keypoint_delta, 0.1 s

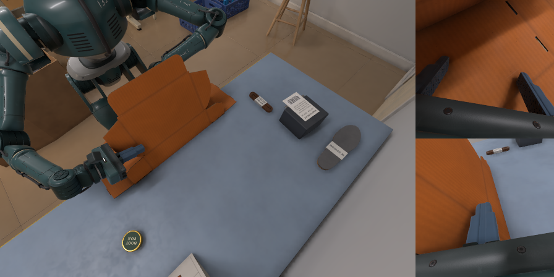R -218 581 281, 72 31 62, 66 -1 -75, 0. L -186 677 420, -3 71 -70, -100 1 5, 100. Base. Camera 1476, -1 88 48, 100 1 0

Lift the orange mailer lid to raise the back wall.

R481510518499500502499500502 L502519507490485490499493490 B500500500
